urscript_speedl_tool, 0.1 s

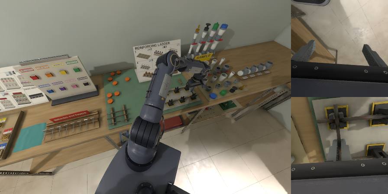R 373 689 559, 0 100 0, -96 0 -29, 7. L -464 482 -263, 0 100 0, -41 0 -91, 110. Base. Head -66 54. Camera 745, 0 81 58, 100 0 0

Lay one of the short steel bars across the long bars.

speedl(in_tool([0.000, 0.000, 0.000, 0.00, 0.00, 0.00]), a=5) # right
rq_move(182) # right
speedl(in_tool([0.000, 0.000, 0.000, 0.00, 0.00, 0.00]), a=5) # left
rq_move(0) # left
set_base([0.000, 0.000, 0.00])
set_head([0.00, 0.00])
